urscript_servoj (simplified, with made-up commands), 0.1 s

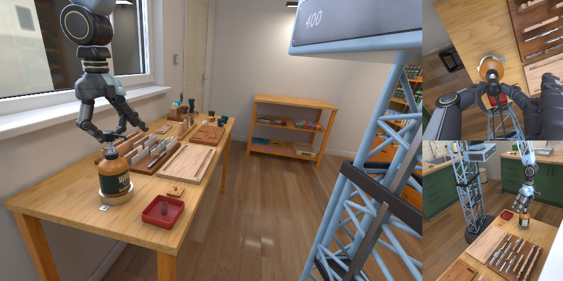R joints 40 53 10 108 -28 22 122, 573 -342 230, -3 -4 -100, -64 -76 5, 20, tips 0 -22 174, 30 108 171, 0 22 176, -30 105 172. Torso joints 817. Camera 319 220 454, -9 -92 -38, -100 7 7
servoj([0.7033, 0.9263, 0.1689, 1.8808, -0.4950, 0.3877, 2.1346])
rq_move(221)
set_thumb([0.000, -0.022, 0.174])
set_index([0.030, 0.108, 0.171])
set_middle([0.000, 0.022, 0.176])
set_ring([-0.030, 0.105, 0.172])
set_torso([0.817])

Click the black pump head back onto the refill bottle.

servoj([0.7057, 0.9250, 0.1699, 1.8841, -0.4910, 0.3885, 2.1297])
rq_move(245)
set_thumb([0.000, 0.008, 0.160])
set_index([0.030, 0.108, 0.170])
set_middle([0.000, -0.022, 0.152])
set_ring([-0.030, 0.108, 0.170])
set_torso([0.816])
